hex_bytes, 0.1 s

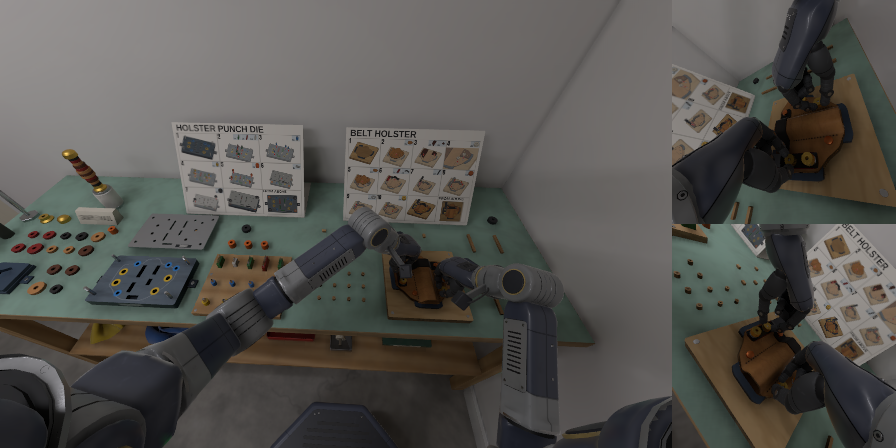R 275 595 307, 0 100 0, -34 0 94, 0, tips 20 39 123, 16 59 123, 6 43 69, -10 41 61, -21 40 56. L 175 590 368, 0 100 0, -90 0 -43, 1, tips 13 -36 123, 16 -61 124, 7 -44 69, -10 -41 61, -21 -40 55. Base. Head 3 48. Camera 640, 0 74 67, 100 0 0

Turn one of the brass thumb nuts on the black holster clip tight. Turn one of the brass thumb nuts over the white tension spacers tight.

80A8077FC8027F8A7AFFF8008008008008008008018017F08008008007FC80D7EA7FA80D8047FE7FDA68FFF80380C8067F47FD8098008017F280080080080B7F37EA800800800800800
